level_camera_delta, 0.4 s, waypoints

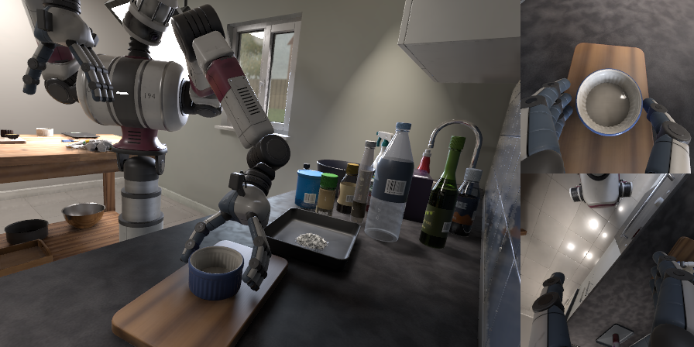R -396 -4 584, 0 100 0, 100 0 0, 126, tips 0 -75 145, 23 74 147, 0 74 147, -23 74 147. L -43 253 412, -29 71 -64, -91 0 41, 108, tips 0 63 145, 23 -61 147, 0 -62 147, -23 -62 147. Camera 304, 2 22 98, 100 -10 0

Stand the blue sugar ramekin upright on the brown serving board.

R500500500 L505463511500500500501t500500500i500500500m500500500r500500500
